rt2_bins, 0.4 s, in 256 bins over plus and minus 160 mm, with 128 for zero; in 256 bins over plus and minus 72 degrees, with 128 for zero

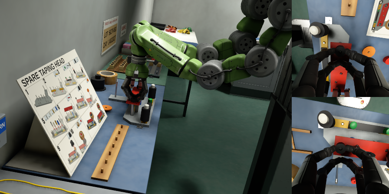R 560 -109 87, 0 1 -100, -17 98 1, 18, tips 18 -16 145, 18 18 145, -18 5 145, -18 -3 145. L 543 47 87, 0 -1 -100, 100 4 0, 18, tips 18 16 145, 18 -18 145, -18 -5 145, -18 4 146. Base. Camera 415 1181 525, 7 -93 -35, -98 -12 13

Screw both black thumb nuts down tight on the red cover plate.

0 128 128 128 127 128 125 248 128 128 128 128 128 128 128 128 128 128 128 128 128 129 129 128 128 125 248 128 128 128 128 128 128 128 128 128 128 128 128 128 128 128
